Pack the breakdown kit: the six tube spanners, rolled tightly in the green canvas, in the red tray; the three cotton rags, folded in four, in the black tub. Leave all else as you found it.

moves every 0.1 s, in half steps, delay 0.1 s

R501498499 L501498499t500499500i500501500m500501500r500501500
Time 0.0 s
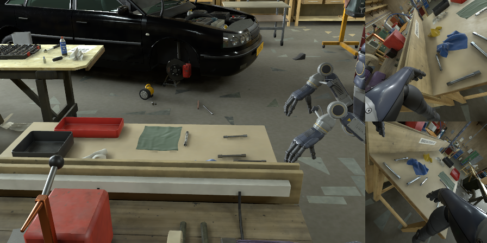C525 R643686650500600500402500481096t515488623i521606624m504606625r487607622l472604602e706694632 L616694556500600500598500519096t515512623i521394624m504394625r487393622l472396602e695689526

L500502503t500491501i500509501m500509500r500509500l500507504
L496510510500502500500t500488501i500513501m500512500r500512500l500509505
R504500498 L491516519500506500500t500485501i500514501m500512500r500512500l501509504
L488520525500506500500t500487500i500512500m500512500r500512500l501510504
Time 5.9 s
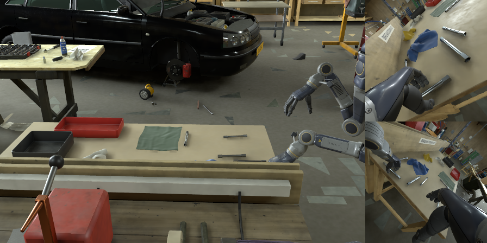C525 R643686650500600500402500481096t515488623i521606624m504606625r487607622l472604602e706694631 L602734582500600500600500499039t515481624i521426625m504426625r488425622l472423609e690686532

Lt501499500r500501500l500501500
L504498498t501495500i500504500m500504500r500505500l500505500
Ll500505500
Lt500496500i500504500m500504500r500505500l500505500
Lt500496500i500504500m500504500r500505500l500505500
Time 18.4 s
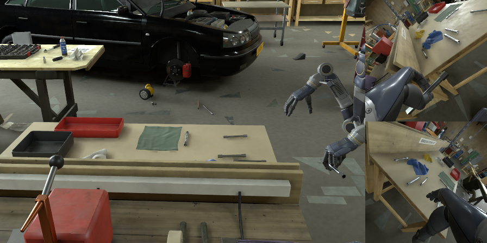C525 R643686650500600500402500481096t515488623i521606624m504606625r487607622l472604602e706694632 L650703553500600501600500495009t518467624i521441626m505443624r490457556l478459551e730695513

Lt500463481i498523490
L503498500
Li496520491m499516491
Lt505463481i494517492m499518490
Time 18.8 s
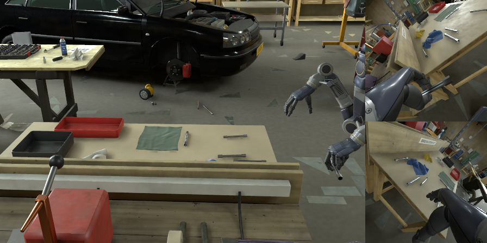C525 R643686650500600500402500481096t515488623i521606624m504606625r487607622l472604602e706694632 L651703553500600501600500495009t512467623i527444625m506440625r490457556l478459551e730695513

hold
L504500498t510463481m501519490
hold
L503500500t511463481i495519491
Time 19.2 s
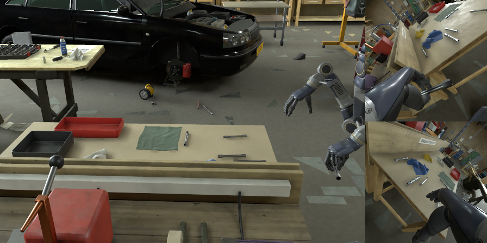C525 R643686650500600500402500481096t515488623i521606624m504606625r487607622l472604602e706694632 L651703553500600501600500494010t511466623i524442625m501440625r490457556l478459551e730695513

hold
Li498523489m505515492
Lt504463481i503526489m505512494
hold
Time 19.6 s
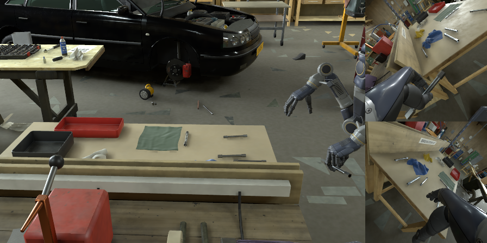C525 R643686650500600500402500481096t515488623i521606624m504606625r487607622l472604602e706694632 L651703553500600501600500495009t519466624i521440626m504444623r490457556l478459551e730695513

Rr500498500 Lt500463481i496524489
Ri501500500m501500500r500475500l501490505 Li494521490m498517491
Ri502500500m502500500r501445484l504460505
Ri502500500r502442458l507438483 Li493518492m497520489
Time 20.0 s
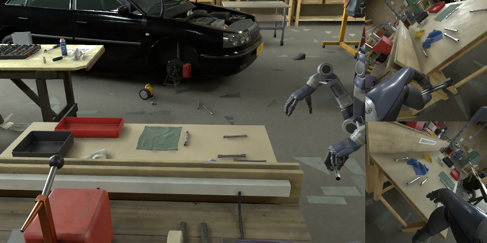C525 R643686650500600500402500481096t515488623i522605624m505606625r487590622l472598606e706694632 L651703553500600501600500494009t511466623i529445625m508439626r490457556l478459551e730695513

Rr502464447l506449456 Lt510463481i491513494m497521488
Rr501489464l503477457
Rl500499477 Lt514464482i495517492m495521488
Rr501500496l500501494
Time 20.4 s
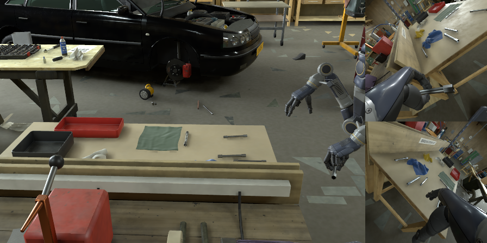C525 R643686650500600500402500481096t515488623i523606624m506606625r489541569l479538565e706694632 L651703553500600501600500494008t508465623i524445625m510439625r490457556l478459551e730695513

Rl501500498 Lt515464481m495521488 B500499501
Rl501500498 B501494505
Rl500501497 Lt515463481i498520490m497520489 B502484512
Rl500500498 Li499523489m500517491 B503472520
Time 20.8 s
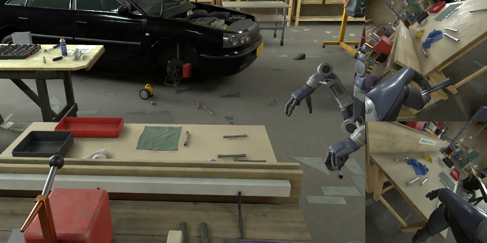C525 R642686650500600500402500480096t515488623i523606624m506606625r490541566l479539561e704694634 L651703553500600501600500496010t514467624i521441626m504442624r490457556l478459551e730695516

Rl500500499 Lt507462480 B504462527
Li493521491 B505454533
Li498524489m504509496 B507448537
Lt502463480i501526488m504507497 B508444541
